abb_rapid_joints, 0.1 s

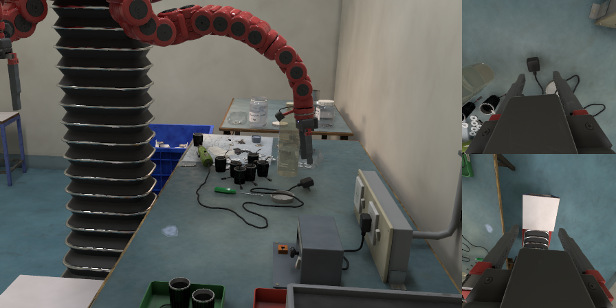R joints 33 37 -33 5 21 -39 41, 609 14 383, 0 0 -100, 0 -100 0, 80. L joints 127 35 -24 -12 16 -15 15, 64 737 122, 2 13 -99, 97 23 5, 56. Torso joints 741. Camera 1556 603 585, -95 -8 -29, -9 100 2
T_ROB_R: MoveAbsJ [32.7,36.7,-32.7,5.2,20.7,-39.3,41.3], vmax, fine, tool0;
T_ROB_R: g_MoveTo 80.0;
T_ROB_L: MoveAbsJ [126.7,35.1,-24.4,-11.9,15.8,-15.4,14.8], vmax, fine, tool0;
T_ROB_L: g_MoveTo 56.0;
Set_torso [741.1];

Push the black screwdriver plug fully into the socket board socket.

T_ROB_R: MoveAbsJ [32.7,36.7,-32.7,5.2,20.7,-39.3,41.2], vmax, fine, tool0;
T_ROB_L: MoveAbsJ [126.3,35.4,-23.8,-12.5,15.2,-15.0,14.7], vmax, fine, tool0;
